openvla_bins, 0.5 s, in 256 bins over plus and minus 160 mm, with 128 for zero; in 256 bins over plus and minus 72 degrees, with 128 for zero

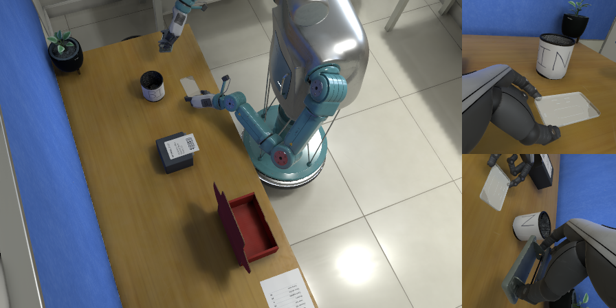R -256 -468 1815, -54 29 79, -14 89 -43, 44, tips 14 8 124, 15 88 125, 7 46 60. L -148 -242 1843, -33 -34 88, 92 -34 21, 34, tips 17 -13 124, 16 -80 125, 6 -45 63. Base. Camera 1600, 6 -42 -90

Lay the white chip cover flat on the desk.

137 142 120 128 125 122 64 132 154 115 132 101 113 128 127 129 128 132 137 128 128 128 90 127 151 132 126 106 133 128 128 128 128 128 128
